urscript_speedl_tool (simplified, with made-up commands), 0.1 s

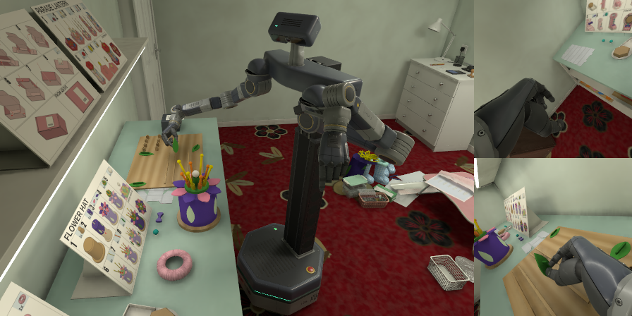R -330 810 1438, 47 50 -73, -84 0 -55, 0, tips 15 39 124, 16 55 125, 6 44 70, -10 41 62, -21 39 57. L 237 511 707, 0 100 0, 22 0 98, 26, tips 15 -18 125, 15 -75 126, 6 -44 74, -10 -40 66, -22 -39 60. Base. Camera 1730, 0 53 85, 100 0 0

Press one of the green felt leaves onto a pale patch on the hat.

right: speedl(in_tool([0.001, -0.004, 0.001, 0.00, 0.00, 0.00]), a=5)
right: rq_move(254)
right: set_thumb([0.000, 0.000, 0.000])
right: set_index([0.000, 0.000, 0.000])
right: set_middle([0.000, 0.000, 0.000])
right: set_ring([0.000, 0.000, 0.000])
right: set_little([0.000, 0.000, 0.000])
left: speedl(in_tool([-0.002, 0.004, -0.002, 0.00, 0.00, 0.00]), a=5)
left: rq_move(185)
left: set_thumb([0.000, 0.000, 0.000])
left: set_index([0.000, 0.000, 0.000])
left: set_middle([0.000, 0.000, 0.000])
left: set_ring([0.000, 0.000, 0.000])
left: set_little([0.000, 0.000, 0.000])
set_base([-0.031, -0.082, 0.48])
